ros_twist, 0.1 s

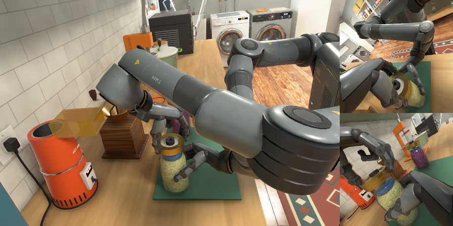R 534 207 80, 84 43 -34, 45 -89 0, 76, tips 17 1 125, 28 95 127, 6 92 125, -17 92 121. L 535 210 168, 0 1 -100, 59 81 0, 67, tips 17 -3 124, 27 -85 125, 6 -87 124, -14 -43 57. Camera 348 691 542, 31 -82 -48, -95 -28 -12

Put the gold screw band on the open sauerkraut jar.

right_twist: {linear: {x: 0.000, y: 0.001, z: 0.000}, angular: {x: 0.00, y: 0.00, z: 0.00}}
right_gripper: {position: 0.061}
right_thumb: {thumb_x: 0.000, thumb_y: 0.000, thumb_z: 0.000}
right_index: {index_x: 0.000, index_y: 0.000, index_z: 0.000}
right_middle: {middle_x: 0.000, middle_y: 0.000, middle_z: 0.000}
right_ring: {ring_x: 0.000, ring_y: 0.000, ring_z: 0.000}
left_twist: {linear: {x: -0.004, y: -0.001, z: -0.002}, angular: {x: 0.01, y: -0.03, z: 0.05}}
left_gripper: {position: 0.053}
left_thumb: {thumb_x: 0.004, thumb_y: 0.150, thumb_z: 0.010}
left_index: {index_x: 0.005, index_y: -0.085, index_z: 0.005}
left_middle: {middle_x: 0.000, middle_y: -0.075, middle_z: 0.015}
left_ring: {ring_x: 0.000, ring_y: 0.000, ring_z: 0.000}
